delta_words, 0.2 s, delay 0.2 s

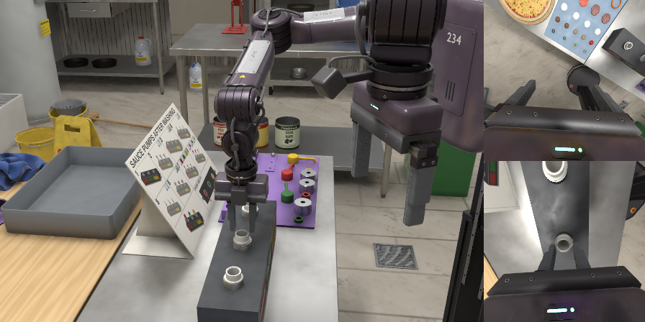R -10 637 982, 0 100 0, 99 0 -16, 32. L 164 305 545, 0 100 0, -29 0 96, 110. Base. Camera 1601, -1 44 90, 100 2 0

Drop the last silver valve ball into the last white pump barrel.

R right 10 up 22 away 68 L right 0 B500500500
